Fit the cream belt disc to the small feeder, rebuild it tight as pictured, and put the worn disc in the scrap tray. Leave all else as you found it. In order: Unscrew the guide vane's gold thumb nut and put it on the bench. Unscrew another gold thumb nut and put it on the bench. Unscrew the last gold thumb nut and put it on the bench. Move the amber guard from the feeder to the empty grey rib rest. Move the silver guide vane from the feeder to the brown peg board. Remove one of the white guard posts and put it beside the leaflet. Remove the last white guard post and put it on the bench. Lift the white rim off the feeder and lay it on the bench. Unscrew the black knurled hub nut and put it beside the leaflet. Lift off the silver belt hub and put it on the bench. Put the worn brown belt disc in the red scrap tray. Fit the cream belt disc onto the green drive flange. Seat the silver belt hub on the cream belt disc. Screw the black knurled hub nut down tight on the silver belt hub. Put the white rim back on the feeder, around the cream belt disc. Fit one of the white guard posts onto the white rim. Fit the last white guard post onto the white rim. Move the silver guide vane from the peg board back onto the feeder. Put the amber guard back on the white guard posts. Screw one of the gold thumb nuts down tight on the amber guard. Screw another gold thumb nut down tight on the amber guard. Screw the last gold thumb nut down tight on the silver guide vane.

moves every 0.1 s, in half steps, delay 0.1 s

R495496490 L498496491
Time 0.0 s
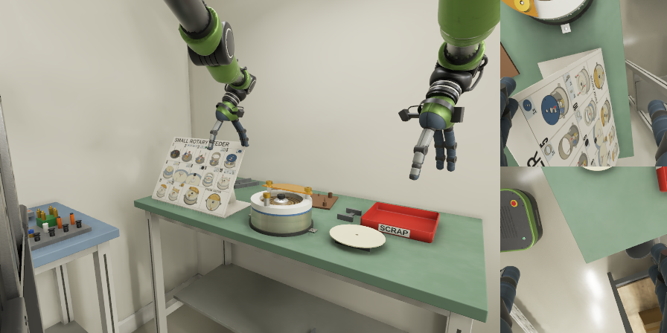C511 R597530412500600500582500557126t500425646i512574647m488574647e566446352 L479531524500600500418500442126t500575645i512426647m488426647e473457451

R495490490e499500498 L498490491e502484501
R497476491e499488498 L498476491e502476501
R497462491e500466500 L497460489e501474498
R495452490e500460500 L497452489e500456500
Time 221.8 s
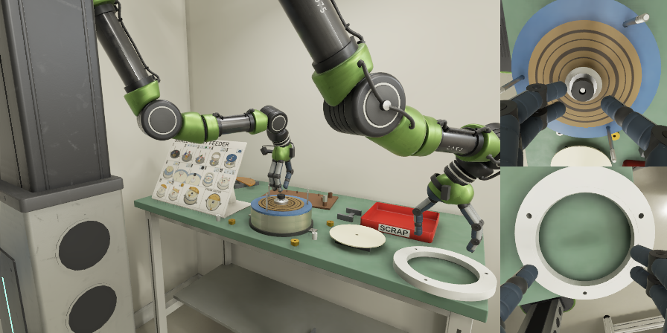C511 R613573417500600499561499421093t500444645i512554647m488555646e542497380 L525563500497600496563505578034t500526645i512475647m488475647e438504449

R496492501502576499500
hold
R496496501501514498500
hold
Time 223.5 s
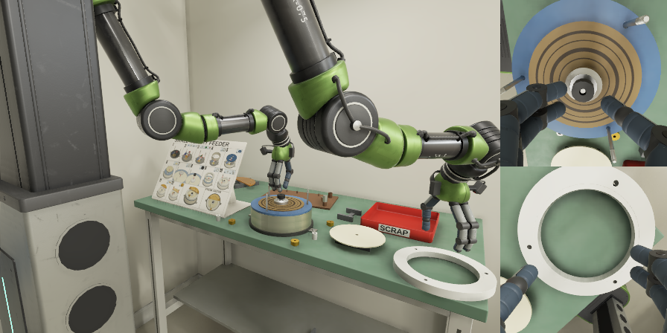C511 R612572417500600500514500401093t500444645i512554647m488555646e532503377 L525563500497600496563505578034t500526645i512475647m488475647e438504449

L497538497
L498538499
L498526499
hold
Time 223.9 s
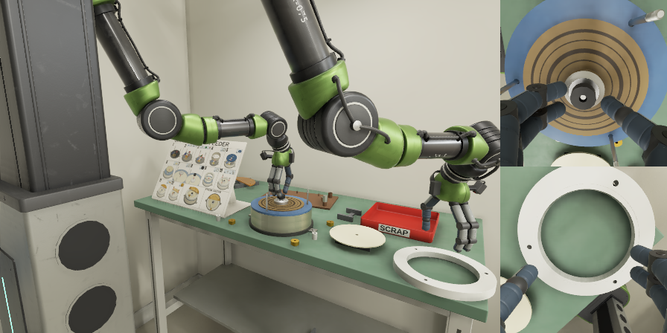C511 R612572417500600500514500401093t500444645i512554647m488555646e532503377 L525569499497600496563505578034t500526645i512475647m488475647e438504449

hold
R496496499
hold
hold
Lt500495500i500505500m500506499
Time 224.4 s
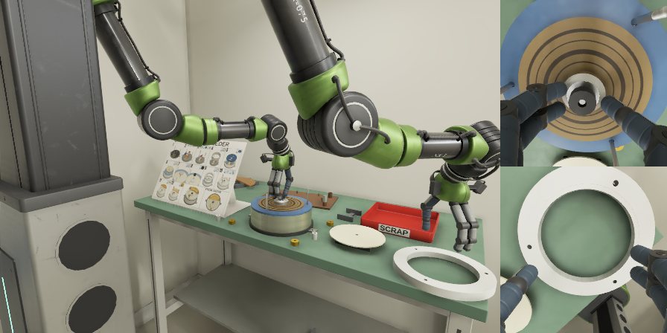C511 R612572417500600500514500401093t500444645i512554647m488555646e532503377 L525570499497600496563505578034t500526645i512475647m488475647e438504449

L498498501501498498500
Li500505500m500506500
L498498499501496498500t500495500i500506500m500505500
L496498499500496500500i500505500m500505500
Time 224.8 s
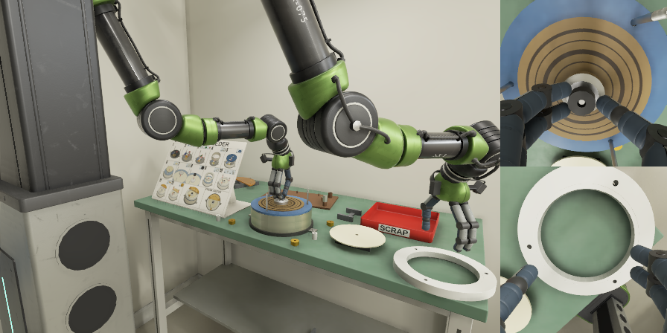C511 R612572417500600500514500401093t500444645i512554647m488555646e531503377 L525570499497600496562505578024t500521645i512480647m488480647e438504449

L496498499500492500500t500495500i500506500m500501500
L498500499500474500500t500495498i500504498m500504498
L496500501500450500500t500490496i500507497m500508497
L496500499500414500500t500485493i500511495m500512495
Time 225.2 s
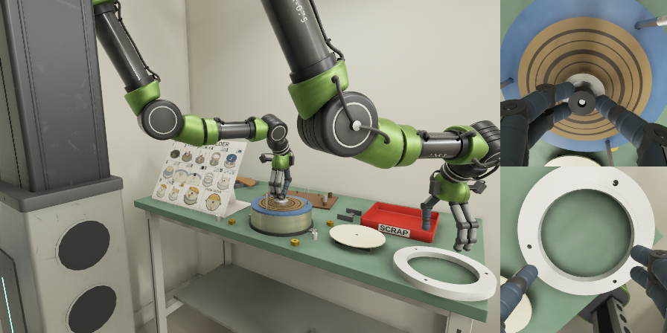C511 R612572417500600500514500401093t500444645i512554647m488555646e532503377 L525570499498600496555505583020t500519646i512483647m488482647e438504449

L494498500500386500500t500491496i500507497m500508497
L496498501502368501500i500506498
L496498501502362501500t500490496i500507497m500509497
L496496499501358502500t500488496i500508497m500510497
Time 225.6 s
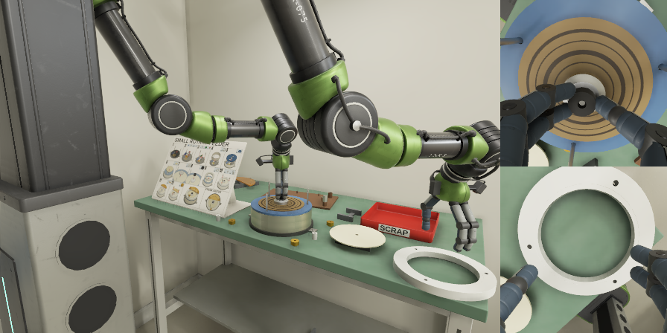C511 R612572417500600500514500401093t500444645i512554647m488555646e532503377 L524571499501600495495505600019t500519644i512484646m488482646e445501450

L496496499501358502500t500487495i500510496m500511496
L496496499499358502500i500509497
L496496499499358502500
L494496498499358502500
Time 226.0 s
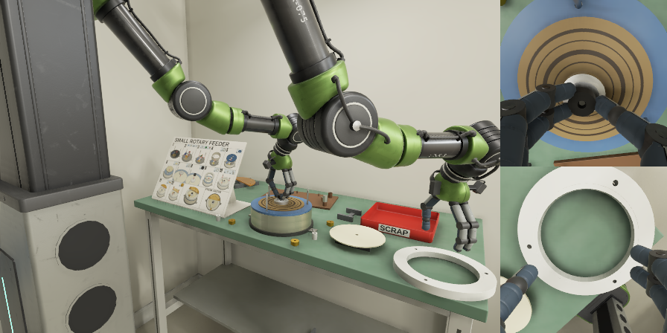C511 R612572417500600500514500401093t500444645i512554647m488555646e531503377 L524571499504600497424505564018t500518644i512484646m488482646e457493455

L494496498499358502500
L495496496498358501500
L495496496498358501500
L495496496498358501500
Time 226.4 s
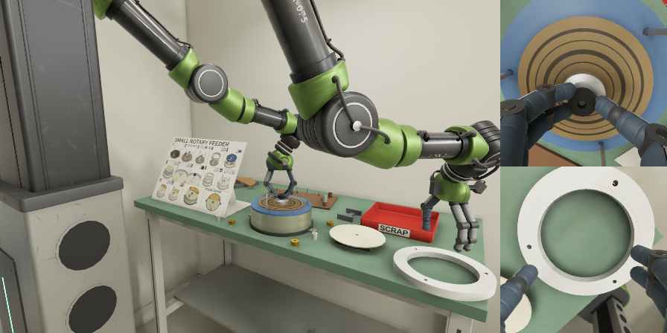C511 R612572417500600500514500401093t500444645i512554647m488555646e531503377 L525571499505600502401505488018t500518644i512484646m488482646e467481463

L495496496498358499500
L497496497498358499500
L497496497497358497500
L499496498497358497500
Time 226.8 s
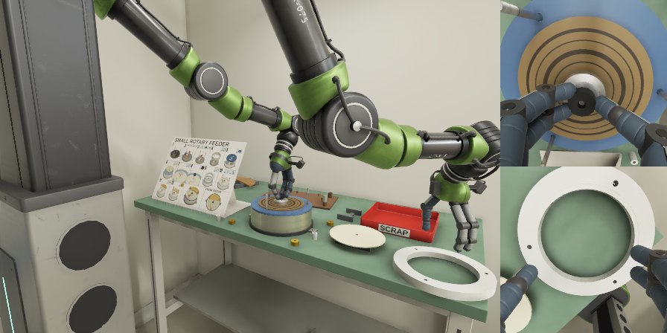C511 R612572417500600500514500401093t500444645i512554647m488555646e531503377 L525570499502600505441505420018t500518644i512484646m488482646e466479469

L498496499499358498500
L499496498499358498500
L498496499499358498500
L501496498499358496500
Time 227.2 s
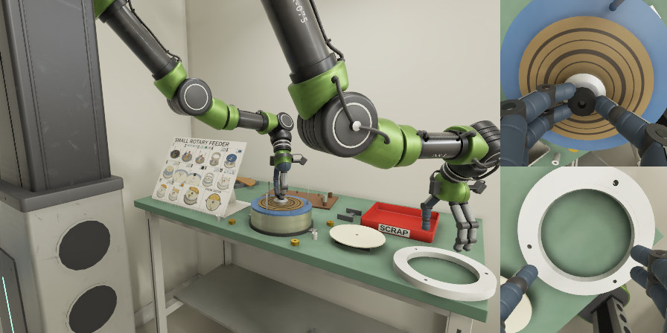C511 R612572417500600500514500401093t500444645i512554647m488555646e531503377 L525570499497600505518506402018t500518644i512484646m488482646e455490466

L500496500499356496500
L500496500499356496500
L499496502501356496500
L499498502501358496500
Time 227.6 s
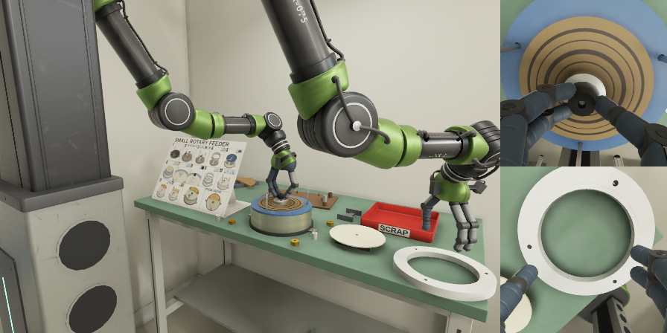C511 R612572417500600500514500401093t500444645i512554647m488555646e531503377 L525570499494600502584506446018t500518644i512484646m488482646e443499459

L499496502501366496500
L500496500502404494500
hold
L500496500503482497500
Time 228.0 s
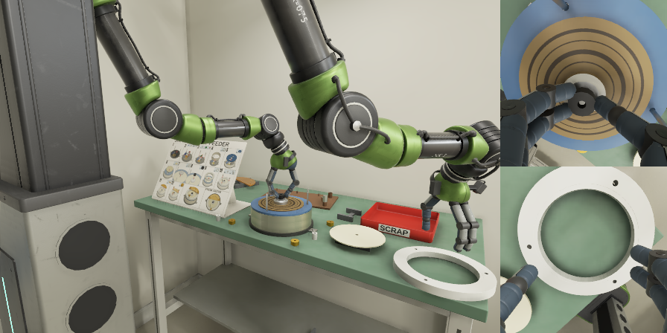C511 R612572417500600500514500401093t500444645i512554647m488555646e531503377 L525570499495600498599505512018t500518644i512484646m488482646e437504453

hold
hold
hold
Lt500494498i500505498m500506498
L498496499500506500500t500499500i500501500m500501500
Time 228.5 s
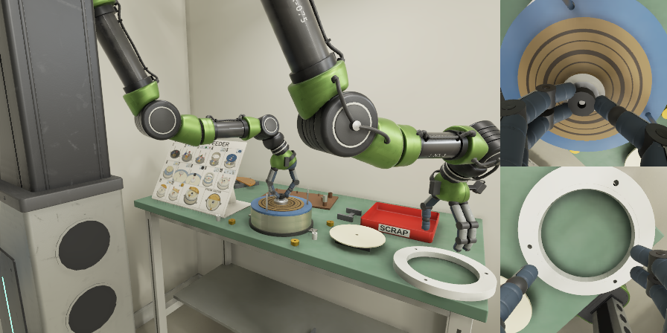C511 R612572417500600500514500401093t500444645i512554647m488555646e531503377 L525570499496600499599504516018t500518644i512484646m488482646e436504452

L496496499500526500500t500501500i500498500m500499500
L496498499500550500500t500502500i500497500m500497500
L497498497500586500500t500503500i500497500m500496500
L497500497500614500500t500503500i500497500
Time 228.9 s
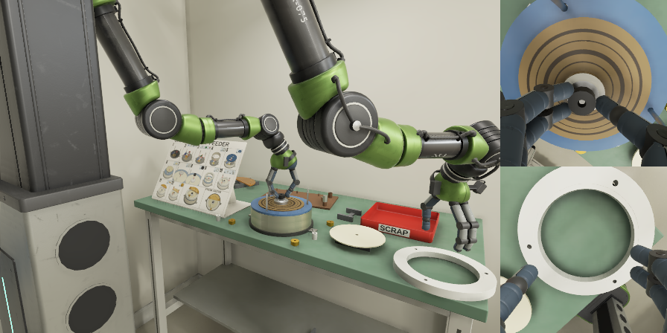C511 R612572417500600500514500401093t500444645i512554647m488555646e531503377 L525570499495600500600505504023t500521645i512481646m488481646e437504453

L497498497498634499500
L497498497498642499500t500502500i500496500m500498500
L497496497498644499500t500502500m500498500
L497498497498644499500
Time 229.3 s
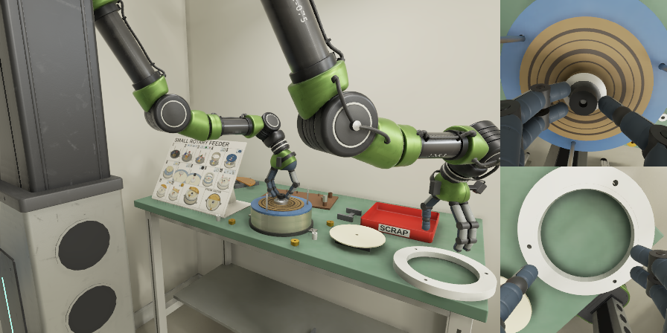C511 R612572417500600500514500401093t500444645i512554647m488555646e532503377 L525570499496600504579506439029t500524645i512478646m488477646e443500459

L494498498498642499500
L494498498498642501500i500499500
L492496498498642501500
L494496498498644501500t500501501
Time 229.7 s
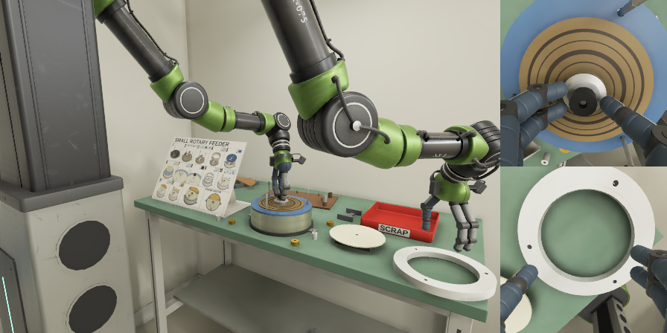C511 R612572417500600500514500401093t500444645i512554647m488555646e531503377 L525571499500600506508506400032t500525645i512476646m488476646e454491466

L492496498499644502500
L492496498499644502500
L492494498499644502500
L494494500501644502500
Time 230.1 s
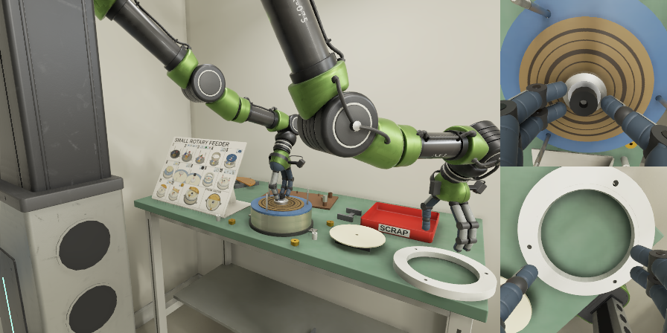C511 R612572417500600500514500401093t500444645i512554647m488555646e531503377 L525571499504600503432505427034t500526646i512475646m488476646e465480469

L494496500501644502500
L493498502502644501500
L495498503502644501500
L495498503502644499500
